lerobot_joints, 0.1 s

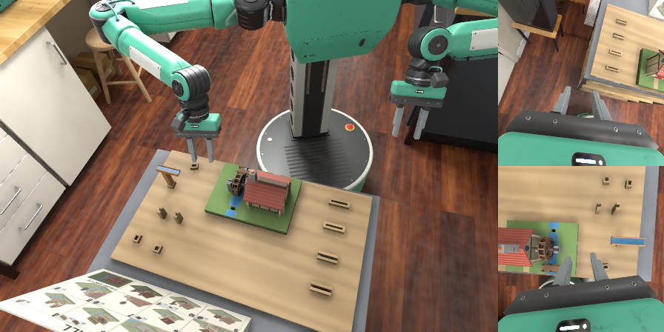R joints 61 93 -62 133 -106 76 55, 442 -446 141, 35 -8 -93, -22 -98 0, 36. L joints 95 39 -91 133 -116 81 77, 494 77 186, 50 -18 -85, -34 -94 0, 40. Torso joints 526. Camera 987 -314 848, -57 -1 -82, 11 99 -9
{"right_j1.pos": 60.8, "right_j2.pos": 93.4, "right_j3.pos": -61.6, "right_j4.pos": 132.8, "right_j5.pos": -106.4, "right_j6.pos": 75.6, "right_j7.pos": 54.8, "right_grip.pos": 33, "left_j1.pos": 95.4, "left_j2.pos": 39.1, "left_j3.pos": -90.5, "left_j4.pos": 133.0, "left_j5.pos": -116.4, "left_j6.pos": 80.7, "left_j7.pos": 76.9, "left_grip.pos": 36, "t1.pos": 526.4}

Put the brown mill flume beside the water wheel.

{"right_j1.pos": 60.7, "right_j2.pos": 92.0, "right_j3.pos": -60.5, "right_j4.pos": 131.7, "right_j5.pos": -108.7, "right_j6.pos": 82.1, "right_j7.pos": 69.9, "right_grip.pos": 33, "left_j1.pos": 95.4, "left_j2.pos": 39.1, "left_j3.pos": -90.5, "left_j4.pos": 133.0, "left_j5.pos": -116.4, "left_j6.pos": 80.7, "left_j7.pos": 76.9, "left_grip.pos": 37, "t1.pos": 526.4}
